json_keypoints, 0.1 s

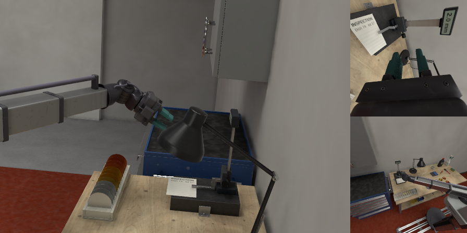R 628 594 293, 86 -1 -51, 51 0 86, 32. Base. Camera 675 -901 794, -1 95 -30, 100 4 8
{"arm": {"points": [525.3, 595.8, 354.4, 614.7, 594.5, 270.3, 641.6, 594.5, 315.0]}, "base": [0.0, 0.0, 0.000]}

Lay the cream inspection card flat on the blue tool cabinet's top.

{"arm": {"points": [525.3, 595.8, 327.2, 614.7, 594.4, 243.0, 641.6, 594.4, 287.8]}}
